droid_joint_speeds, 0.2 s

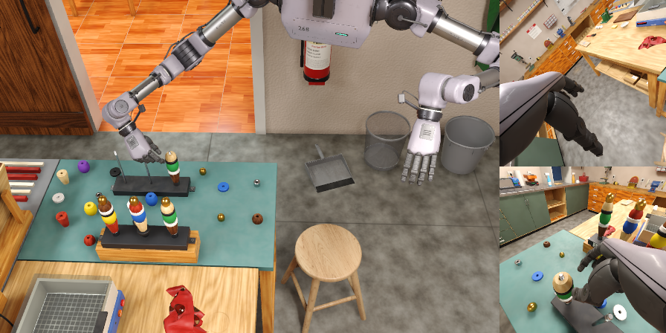R joints 18 45 60 85 -89 -48, 413 -490 202, -35 37 -86, 81 59 -7, 20, tips 15 22 124, 22 69 125, 5 45 63, -12 43 56, -28 40 51. L joints 4 74 125 -122 71 -144, 418 341 433, 0 0 -100, -100 0 0, 96, tips 15 12 123, 26 -105 124, 5 -106 125, -16 -106 122, -40 -102 103. Torso joints 801. Base. Camera 1455 284 1482, -63 -26 -73, -34 94 -5

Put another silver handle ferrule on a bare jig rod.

[-0.07, 0.00, 0.41, 0.01, 0.29, 0.68, 0.70, 0.002, -0.030, 0.000, 0.005, 0.030, -0.001, 0.000, -0.004, 0.028, 0.000, -0.003, 0.021, -0.001, -0.006, 0.020, 0.00, -0.01, 0.00, 0.00, 0.00, 0.00, 0.00, 0.000, 0.000, 0.000, 0.000, 0.000, 0.000, 0.000, 0.000, 0.000, 0.000, 0.000, 0.000, 0.000, 0.000, 0.000, 0.000, 0.000, 0.000, 0.00]
